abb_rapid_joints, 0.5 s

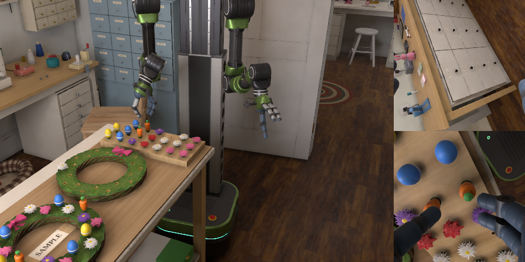R joints -27 -13 135 -35 -97 -132, 376 -144 1000, 1 -1 -100, -84 55 -1, 39, tips 0 -29 146, 12 27 146, -12 27 146. L joints 30 -8 132 0 -108 0, 458 438 1048, 71 41 -56, -49 -28 -83, 126, tips 0 75 145, 12 -74 147, -12 -74 147. Torso joints 706. Base. Camera 1920 541 1795, -85 -24 -47, -27 96 0
T_ROB_R: MoveAbsJ [-26.5,-13.3,134.9,-34.6,-96.8,-132.3], vmax, fine, tool0;
T_ROB_R: g_MoveTo 38.9;
T_ROB_R: Set_thumb [0.0,-28.9,145.7];
T_ROB_R: Set_index [11.5,27.1,146.1];
T_ROB_R: Set_middle [-11.5,27.2,146.1];
T_ROB_L: MoveAbsJ [29.9,-7.9,131.9,0.0,-108.4,0.2], vmax, fine, tool0;
T_ROB_L: g_MoveTo 126.1;
T_ROB_L: Set_thumb [0.0,75.2,145.4];
T_ROB_L: Set_index [11.5,-74.1,146.5];
T_ROB_L: Set_middle [-11.5,-74.1,146.5];
Set_torso [706.4];
Set_base [0.0,0.0,0.0];

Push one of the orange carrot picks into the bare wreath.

T_ROB_R: MoveAbsJ [-28.2,-14.5,135.6,-35.0,-97.5,-130.8], vmax, fine, tool0;
T_ROB_R: g_MoveTo 38.6;
T_ROB_R: Set_thumb [0.0,-28.5,145.2];
T_ROB_R: Set_index [11.5,26.7,146.2];
T_ROB_R: Set_middle [-11.5,26.7,146.3];
